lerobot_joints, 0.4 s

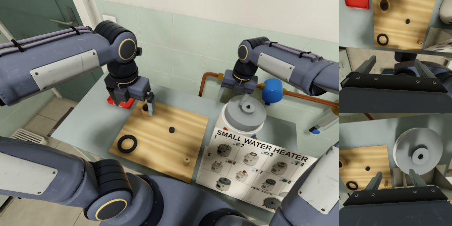R joints -12 44 15 77 -30 72 36, 528 -63 285, 0 0 -100, 0 -100 0, 78. L joints -37 -10 -22 116 -23 80 21, 301 238 383, 0 0 -100, 0 -100 0, 110. Torso joints 589. Base. Head 20 56. Camera 40 25 811, 53 19 -83, 34 -94 0
{"right_j1.pos": -12.2, "right_j2.pos": 43.6, "right_j3.pos": 14.8, "right_j4.pos": 77.1, "right_j5.pos": -30.0, "right_j6.pos": 71.6, "right_j7.pos": 36.4, "right_grip.pos": 71, "left_j1.pos": -37.4, "left_j2.pos": -10.1, "left_j3.pos": -22.1, "left_j4.pos": 115.9, "left_j5.pos": -23.4, "left_j6.pos": 80.1, "left_j7.pos": 21.3, "left_grip.pos": 100, "t1.pos": 589.0, "forward.pos": 0.0, "left.pos": 0.0, "turn_left.pos": 0.0, "pan.pos": 19.8, "tilt.pos": 55.6}

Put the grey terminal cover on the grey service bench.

{"right_j1.pos": -4.9, "right_j2.pos": 41.6, "right_j3.pos": 13.5, "right_j4.pos": 72.9, "right_j5.pos": -29.5, "right_j6.pos": 74.4, "right_j7.pos": 25.9, "right_grip.pos": 71, "left_j1.pos": -37.4, "left_j2.pos": -10.1, "left_j3.pos": -22.1, "left_j4.pos": 115.9, "left_j5.pos": -23.4, "left_j6.pos": 80.1, "left_j7.pos": 21.3, "left_grip.pos": 100, "t1.pos": 588.9, "forward.pos": 0.0, "left.pos": 0.1, "turn_left.pos": 0.0, "pan.pos": 19.6, "tilt.pos": 55.6}
